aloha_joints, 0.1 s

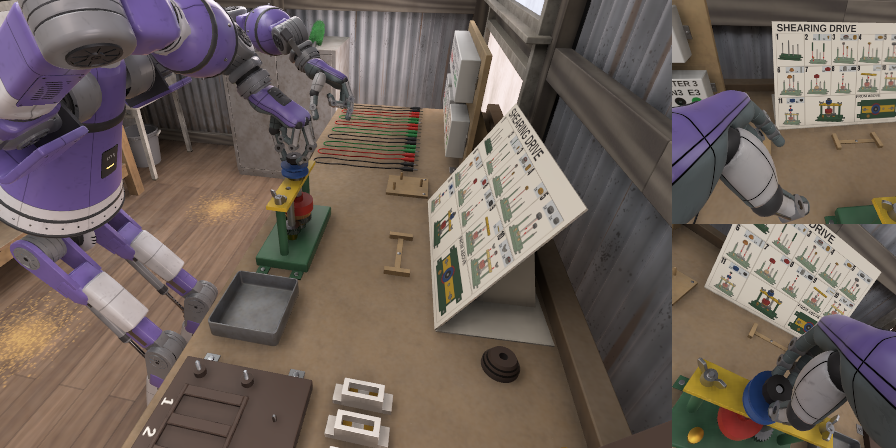R joints 150 20 -110 118 -103 78 -74, 474 1 196, -1 0 -100, 99 -14 -1, 22, tips 13 28 124, 25 66 126, 6 64 125, -10 43 55. L joints 142 78 -108 123 78 -45 74, 511 206 212, 10 -56 -82, -98 -17 0, 41, tips 15 -8 124, 15 -85 125, 7 -44 74, -10 -40 66. Torso joints 403. Base. Camera 695 -679 529, -16 80 -58, 98 19 0
[2.471, 1.353, -1.885, 2.143, 1.362, -0.786, 1.295, 0.43, 0.015, -0.008, 0.124, 0.015, -0.085, 0.125, 0.007, -0.044, 0.074, -0.010, -0.040, 0.066, 2.624, 0.352, -1.915, 2.052, -1.802, 1.359, -1.287, 0.23, 0.013, 0.028, 0.124, 0.025, 0.066, 0.126, 0.006, 0.064, 0.125, -0.010, 0.043, 0.055, 0.403, 0.000, 0.000, 0.000]

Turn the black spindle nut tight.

[2.470, 1.354, -1.886, 2.140, 1.364, -0.784, 1.291, 0.43, 0.015, -0.008, 0.124, 0.015, -0.086, 0.125, 0.007, -0.044, 0.074, -0.010, -0.040, 0.066, 2.623, 0.308, -1.914, 2.014, -1.763, 1.418, -1.191, 0.08, 0.025, 0.052, 0.116, 0.022, 0.053, 0.121, 0.006, 0.055, 0.121, -0.010, 0.042, 0.056, 0.403, 0.000, 0.000, 0.000]
